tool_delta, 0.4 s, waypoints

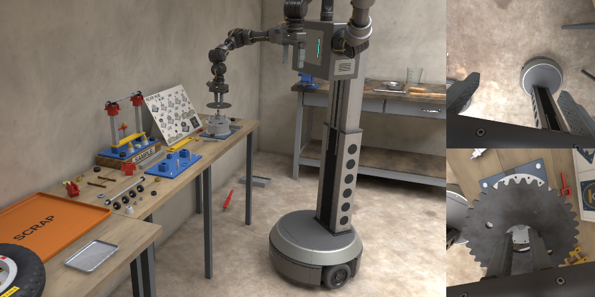R -27 598 2363, -1 100 -1, -87 0 49, 22. L 279 245 1636, 0 100 0, -35 0 94, 110. Base. Camera 785, 0 35 94, 100 0 0

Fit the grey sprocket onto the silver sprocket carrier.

R499500498500500500510 L499501499 B500500500
